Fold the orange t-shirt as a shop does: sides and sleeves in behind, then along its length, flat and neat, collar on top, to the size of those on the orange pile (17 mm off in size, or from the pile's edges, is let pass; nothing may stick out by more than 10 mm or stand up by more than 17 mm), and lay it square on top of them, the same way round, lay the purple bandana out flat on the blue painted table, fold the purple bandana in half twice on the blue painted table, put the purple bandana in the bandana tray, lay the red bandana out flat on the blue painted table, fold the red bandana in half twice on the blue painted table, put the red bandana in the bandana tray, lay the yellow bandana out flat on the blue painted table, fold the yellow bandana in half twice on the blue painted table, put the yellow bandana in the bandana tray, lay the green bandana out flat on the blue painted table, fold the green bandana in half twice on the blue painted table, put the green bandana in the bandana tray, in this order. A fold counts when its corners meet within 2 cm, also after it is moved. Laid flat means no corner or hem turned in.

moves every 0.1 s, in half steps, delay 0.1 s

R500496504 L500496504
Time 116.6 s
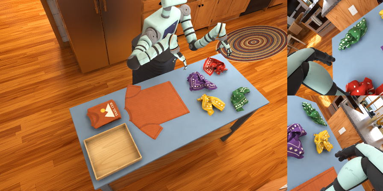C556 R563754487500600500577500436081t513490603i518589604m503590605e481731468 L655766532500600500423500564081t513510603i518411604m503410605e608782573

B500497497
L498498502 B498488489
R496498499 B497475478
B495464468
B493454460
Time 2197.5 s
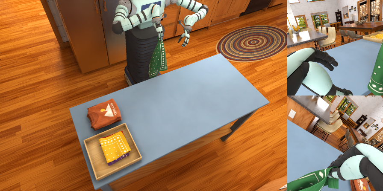C556 R529734532516597481512479403000t513536605i517544606m504539605e451717539 L576765559448576461464523591055t513495605i518427605m503427605e633750656

L522490515501494508500
L518494514499494504500
L511494509498496502500
L505496505500498502500
hold
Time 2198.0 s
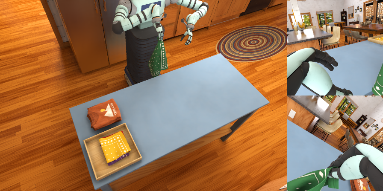C556 R529734532516597481512479403000t513536605i517544606m504539605e451718539 L581764562446573458459521589055t513495605i518427605m503427605e634748663

hold
hold
hold
hold
hold
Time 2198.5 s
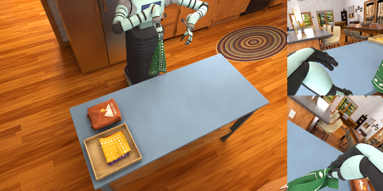C556 R529734532516597481512479403000t513536605i517544606m504539605e451717539 L581764562446573458458521589055t513495605i518427605m503427605e634748663

hold
hold
hold
hold
hold
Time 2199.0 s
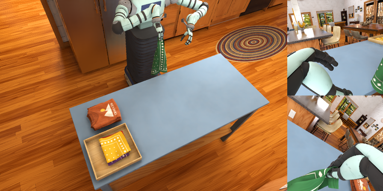C556 R529734532516597481512479403000t513536605i517544606m504539605e451717539 L581764562446573458459521589055t513495605i518427605m503427605e634748663

hold
hold
hold
hold
hold
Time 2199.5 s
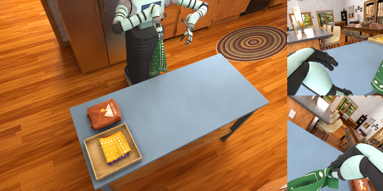C556 R529734532516597481512479403000t513536605i517544606m504539605e451717539 L581764562446573458459521589055t513495605i518427605m503427605e634748663

hold
hold
hold
hold
hold
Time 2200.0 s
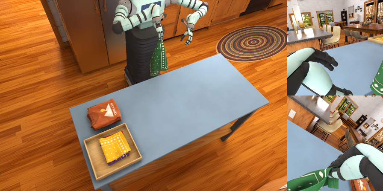C556 R529734532516597481512479403000t513536605i517544606m504539605e451717539 L581764562446573458459521589055t513495605i518427605m503427605e634748663

hold
hold
hold
hold
hold
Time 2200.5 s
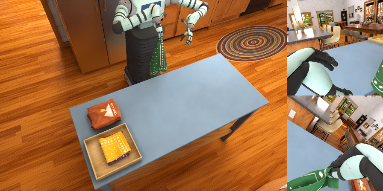C556 R529734532516597481512479403000t513536605i517544606m504539605e451717539 L581764562446573458459521589055t513495605i518427605m503427605e634748663

hold
hold
hold
hold
hold
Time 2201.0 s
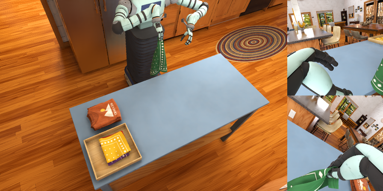C556 R529734532516597481512479403000t513536605i517544606m504539605e451717539 L581764562446573458459521589055t513495605i518427605m503427605e634748663

hold
hold
hold
hold
hold
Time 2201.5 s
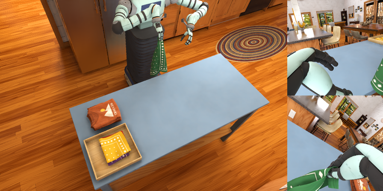C556 R529734532516597481512479403000t513536605i517544606m504539605e451717539 L581764562446573458459521589055t513495605i518427605m503427605e634748663

hold
hold
hold
hold
hold
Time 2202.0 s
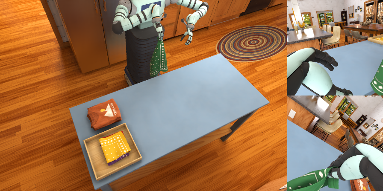C556 R529734532516597481512479403000t513536605i517544606m504539605e451717539 L581764562446573458459521589055t513495605i518427605m503427605e634748663

hold
hold
hold
hold
hold
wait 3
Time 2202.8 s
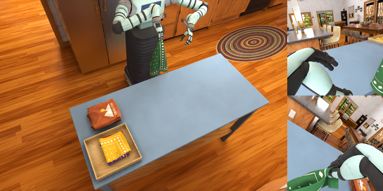C556 R529734532516597481512479403000t513536605i517544606m504539605e451717539 L581764562446573458459521589055t513495605i518427605m503427605e634748663

hold
hold
hold
hold
hold
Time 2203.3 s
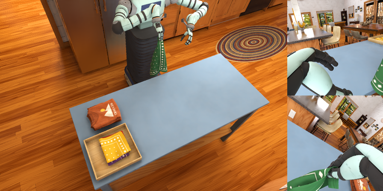C556 R529734532516597481512479403000t513536605i517544606m504539605e451717539 L581764562446573458459521589055t513495605i518427605m503427605e634748663

hold
hold
hold
hold
hold
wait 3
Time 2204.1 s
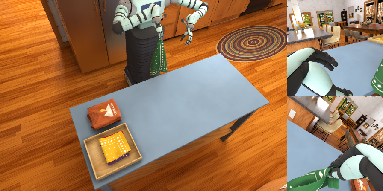C556 R529734532516597481512479403000t513536605i517544606m504539605e451717539 L581764562446573458459521589055t513495605i518427605m503427605e634748663

hold
hold
hold
hold
hold
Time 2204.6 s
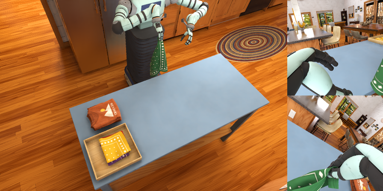C556 R529734532516597481512479403000t513536605i517544606m504539605e451717539 L581764562446573458459521589055t513495605i518427605m503427605e634748663

hold
L496494500500502502500t500498500i500503500m500502500
L494492497501504506500t500493500i500509500m500508500
L489490491501508510500t500489500i500513500m500512500
L484486488502512514500t500489500m500512500
L478482485502516520500t500495500i500505500m500505500
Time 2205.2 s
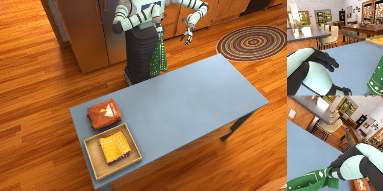C556 R529734532516597481512479403000t513536605i517544606m504539605e451717539 L580763561441571460461518590043t513490605i518434605m503433605e635747662

L475480479503518522500t500497500i500502500m500503500
L473478475503518524500t500501500m500500501
L471476475501520526500t500495499i500504500m500502500
L467476474501522528500t500498500i500501500m500501500
L464476472503522528500t500494499i500503499m500502499
